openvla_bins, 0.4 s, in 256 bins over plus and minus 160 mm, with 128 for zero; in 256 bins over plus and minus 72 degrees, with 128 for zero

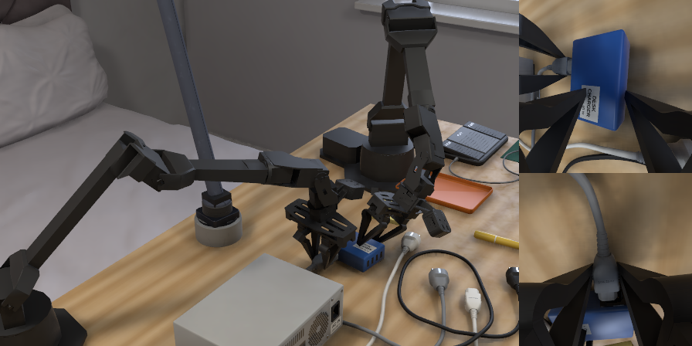R 121 170 1391, 10 84 54, -69 -34 65, 26. L 218 137 1416, -52 79 31, 63 11 77, 46. Camera 817, -3 -89 -46

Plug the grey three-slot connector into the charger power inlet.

125 129 128 128 128 128 62 128 128 128 128 128 128 169
